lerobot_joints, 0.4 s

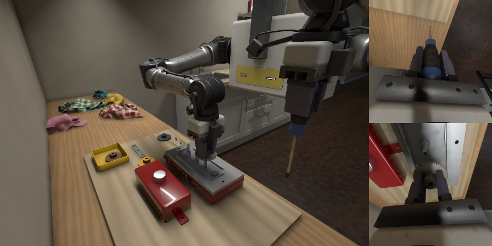R joints 80 7 -91 98 80 -89 3, 430 78 130, 0 0 -100, -100 3 0, 24. L joints 94 65 -75 123 102 -104 149, 407 303 317, 0 0 -100, -100 3 0, 29. Torso joints 382. Base. Camera 761 436 427, -53 -75 -40, -80 59 -3
{"right_j1.pos": 80.0, "right_j2.pos": 6.8, "right_j3.pos": -91.4, "right_j4.pos": 98.5, "right_j5.pos": 79.6, "right_j6.pos": -89.0, "right_j7.pos": 3.5, "right_grip.pos": 25, "left_j1.pos": 94.3, "left_j2.pos": 64.8, "left_j3.pos": -75.1, "left_j4.pos": 123.4, "left_j5.pos": 102.2, "left_j6.pos": -104.5, "left_j7.pos": 148.7, "left_grip.pos": 31, "t1.pos": 382.4, "forward.pos": 0.0, "left.pos": 0.0, "turn_left.pos": 0.0}

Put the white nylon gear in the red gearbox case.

{"right_j1.pos": 79.3, "right_j2.pos": 6.8, "right_j3.pos": -91.8, "right_j4.pos": 98.0, "right_j5.pos": 78.9, "right_j6.pos": -88.5, "right_j7.pos": 3.2, "right_grip.pos": 0, "left_j1.pos": 94.3, "left_j2.pos": 64.8, "left_j3.pos": -75.1, "left_j4.pos": 123.4, "left_j5.pos": 102.2, "left_j6.pos": -104.5, "left_j7.pos": 148.7, "left_grip.pos": 0, "t1.pos": 382.5, "forward.pos": 0.0, "left.pos": -0.2, "turn_left.pos": 0.0}
